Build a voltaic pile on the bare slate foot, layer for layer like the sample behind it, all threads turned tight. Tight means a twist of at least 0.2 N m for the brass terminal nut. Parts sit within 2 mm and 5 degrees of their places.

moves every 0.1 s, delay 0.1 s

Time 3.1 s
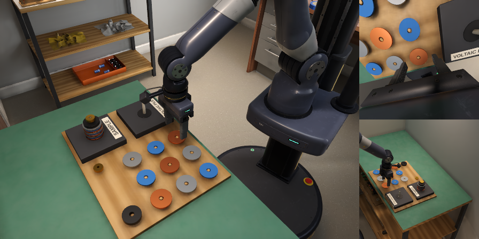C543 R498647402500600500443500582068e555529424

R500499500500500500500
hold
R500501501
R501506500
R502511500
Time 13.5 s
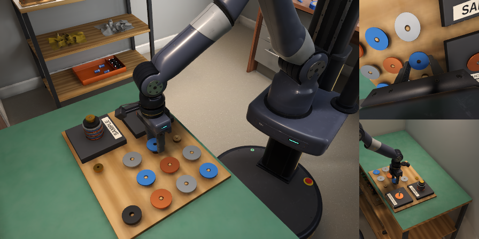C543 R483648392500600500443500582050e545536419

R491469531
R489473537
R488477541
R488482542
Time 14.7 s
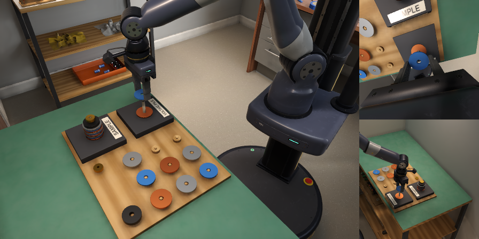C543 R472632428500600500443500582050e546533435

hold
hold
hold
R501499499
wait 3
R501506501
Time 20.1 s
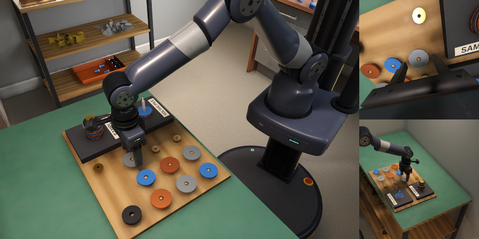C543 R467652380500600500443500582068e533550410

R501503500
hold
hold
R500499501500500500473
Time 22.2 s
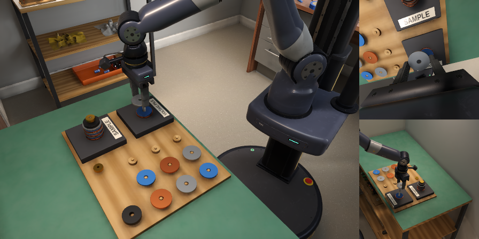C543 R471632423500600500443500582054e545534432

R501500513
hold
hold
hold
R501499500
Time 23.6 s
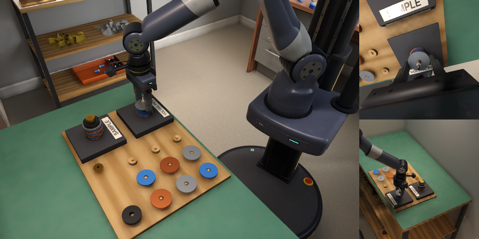C543 R472644428500600500443500582054e541536434

R500510500
R501504501
R501501501500500500514
hold
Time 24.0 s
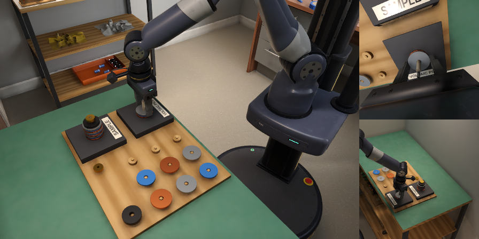C543 R472648428500600500443500582054e539538434

hold
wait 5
R500500499
hold
hold
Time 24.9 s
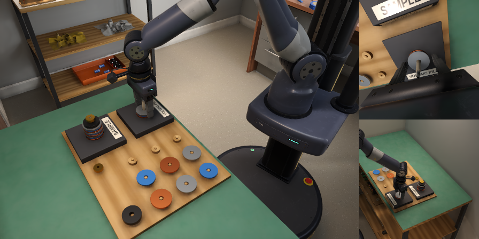C543 R472648428500600500443500582068e538538434

hold
R501487500
R501474500
R503463497
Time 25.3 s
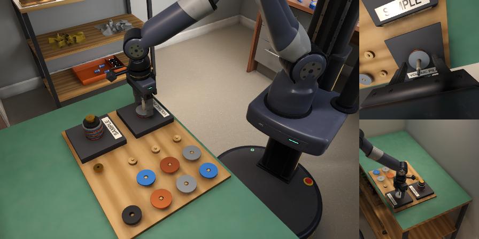C543 R472645428500600500443500582068e539537434

R505459491
R511469477
R516485463
R519500455
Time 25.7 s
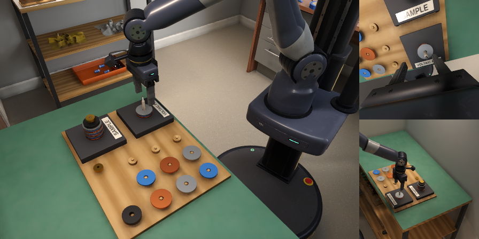C543 R475631421500600500443500582068e547532433

R520509455
R520516457
R518519458
R518521458
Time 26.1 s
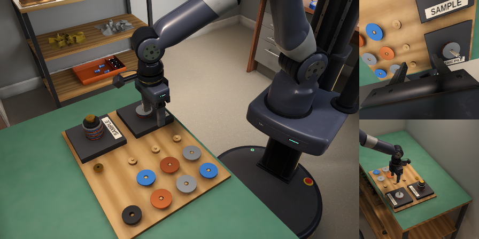C543 R483636401500600501443500582068e551531425

R518521458
R518520459
R517519462
R514515470
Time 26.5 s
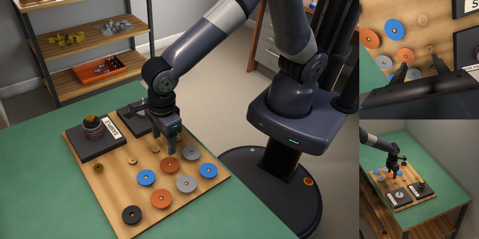C543 R491645382500600501443500582068e550534415

R509510480
R504504490
hold
R501499501
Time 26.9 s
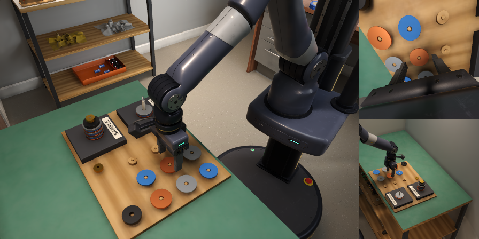C543 R494649375500600500443500582068e549536410

hold
R500501501
R500507500
R500513500
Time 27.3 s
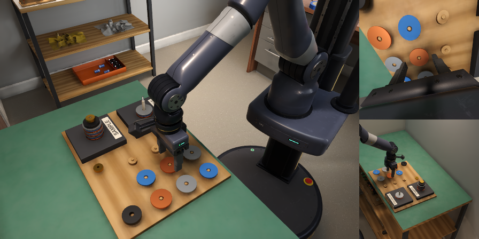C543 R494650375500600500443500582068e549537409

R500513500
R500509501
hold
R501500501
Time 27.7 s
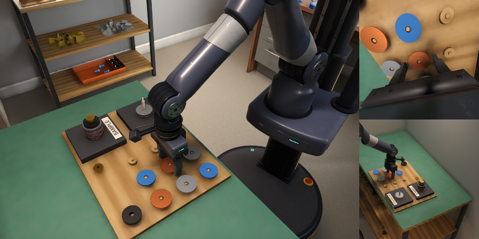C543 R494654375500600500443500582068e547539408

R500500500500499501473
hold
R501499501500500500500
R501499501
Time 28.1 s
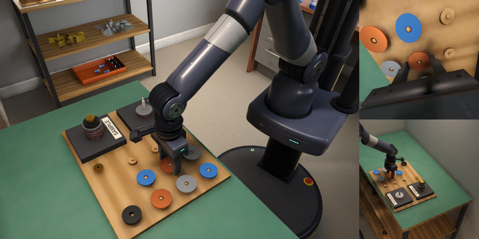C543 R494654375500600500442500581054e547539408

hold
hold
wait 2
R500487501
R499475503
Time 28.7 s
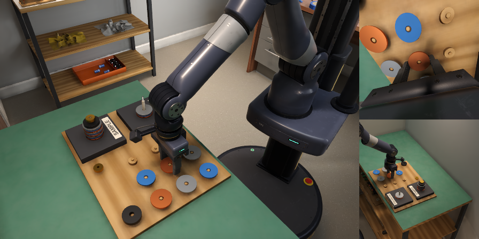C543 R494653375500600500442500582054e548538409

R494471517
R487474532
R483478542
R482481545
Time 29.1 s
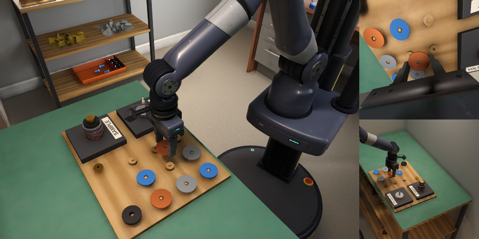C543 R490642384500600500442500582054e550534414

R482483546500500500500
R481483546
R480484547
R481486546
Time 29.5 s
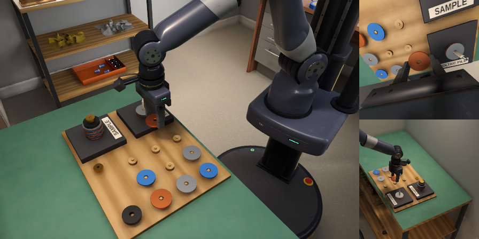C543 R481634407500600500442500582054e550531426

R481491546
R482495544
R486499535
R490499524
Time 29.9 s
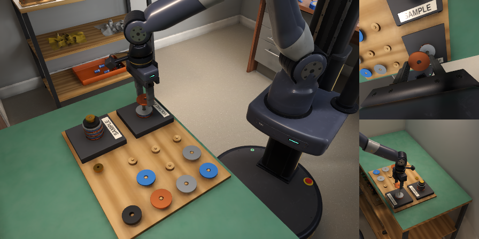C543 R473632425500600500442500582054e547532434

R495500512
hold
hold
hold
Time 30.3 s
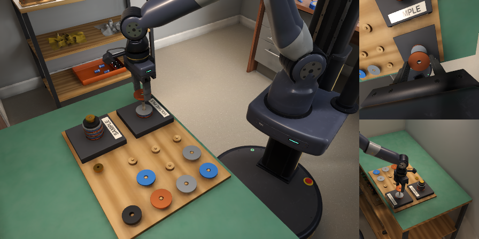C543 R471632428500600500442500582054e545533435

R501505500
R501511500
R501514500
R500514500
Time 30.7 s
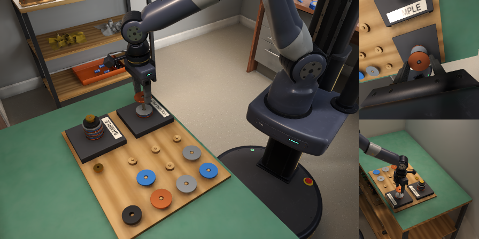C543 R472636428500600500442500582054e544534435

R501519500
R501523500
R501519500
R500513500
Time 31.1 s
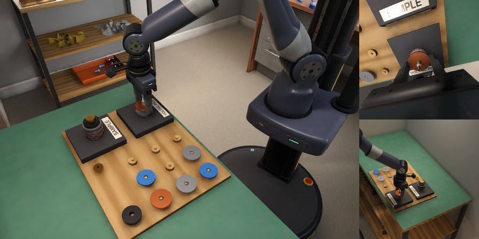C543 R472644428500600500442500582054e541536434

R500506500
R501503500500500500514
hold
hold
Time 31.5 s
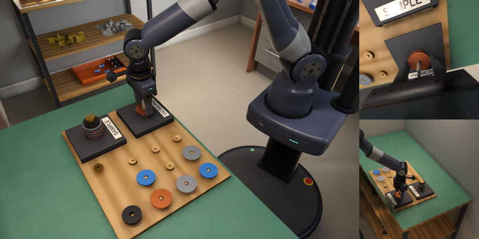C543 R471647428500600500442500582054e539538434

hold
hold
hold
hold
hold
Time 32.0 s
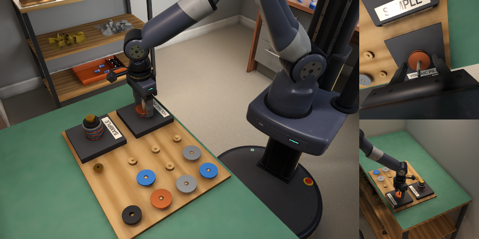C543 R472647428500600500442500582068e539538434

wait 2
R500487501
R501474499
R502465490
R503465479
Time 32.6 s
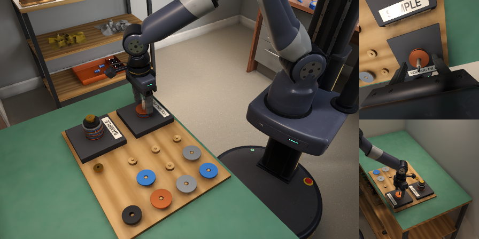C543 R472642428500600500442500582068e542536434

R504478465
R505495454
R506507449
R506513451
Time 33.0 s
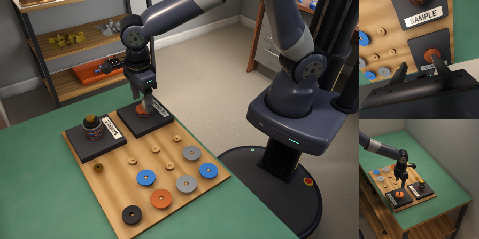C543 R473633413500600500442500582068e546533429

R506516450
R506516452
R506516452
R505516451
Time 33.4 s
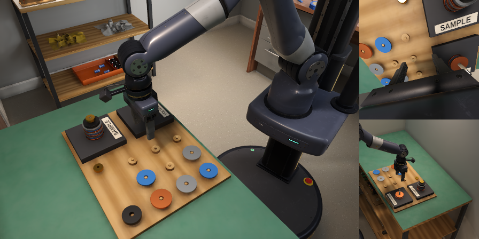C543 R475639392500600500442500582068e543537418

R505516453
R505515455
R505511465
R504508476
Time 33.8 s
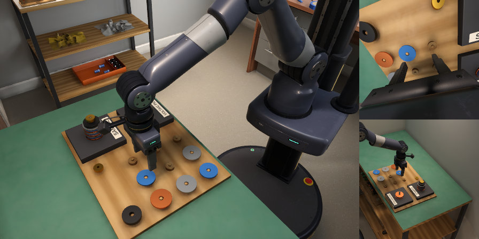C543 R478647368500600500442500582068e540546405

R502503489
R501500497
R500499501
hold
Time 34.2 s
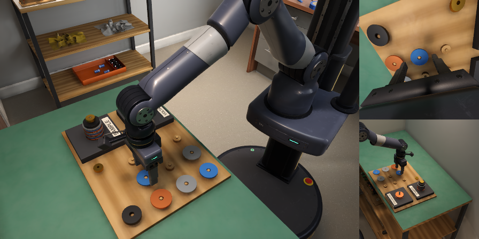C543 R478649364500600500442500582068e540547403

hold
hold
hold
R500499502
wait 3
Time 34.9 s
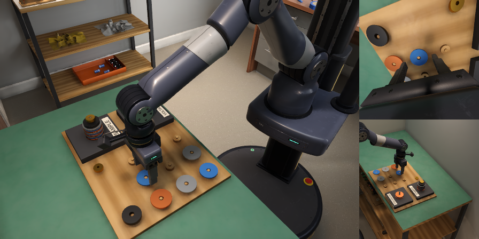C543 R478649364500600500442500582068e540547403

R500507500500501500500
R500514500
R501513500
R501508501
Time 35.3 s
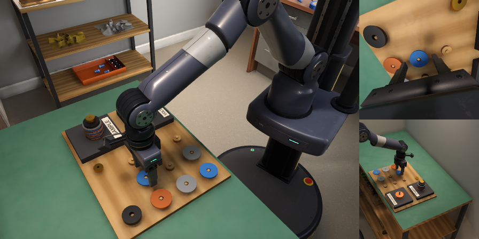C543 R478652364500600500443500582068e539548403

hold
R500501501
R500500501500500500469
hold
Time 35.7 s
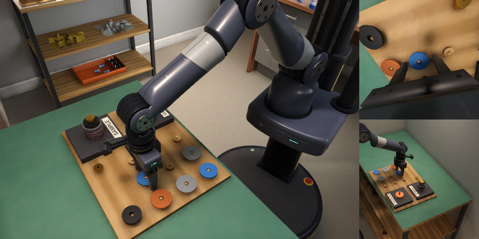C543 R478654364500600500443500582068e538549402

R501499501
hold
hold
hold
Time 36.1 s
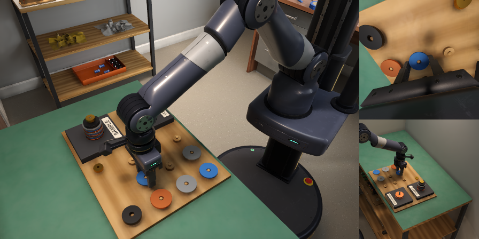C543 R478654364500600500443500582050e538549402

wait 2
R501488501
R500477503
R499473516
R497476531
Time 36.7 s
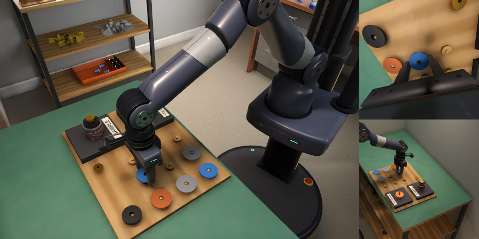C543 R478648365500600500443500582050e540545405

R496480541
R496483546
R496485547
R496485547
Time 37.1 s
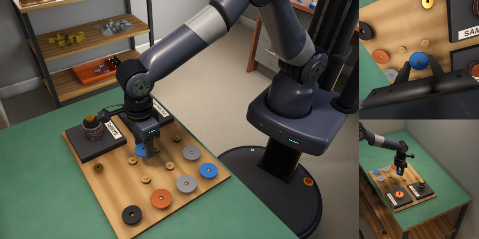C543 R476641381500600500443500582050e542540413

R496485547
R496486548
R495487548
R496490548
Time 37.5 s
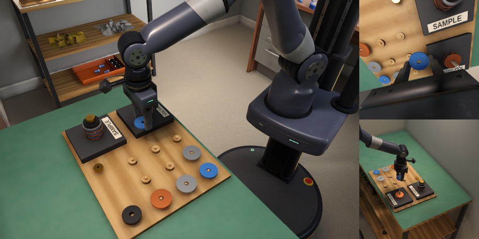C543 R474635401500600500443500582050e545535424

R496494546
R496497544
R497499534
R498500523
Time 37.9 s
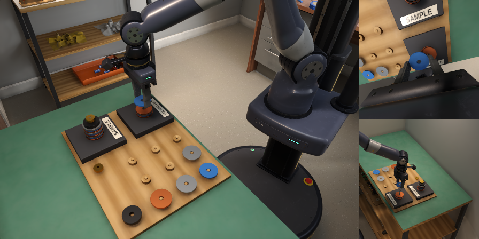C543 R472632424500600500443500582050e546533434

R499501512
R500500504
hold
hold
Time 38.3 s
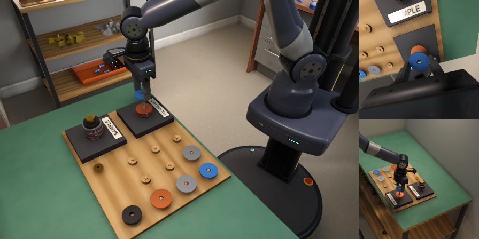C543 R472632428500600500443500582050e546533435

hold
hold
R501500499
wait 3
R500506500
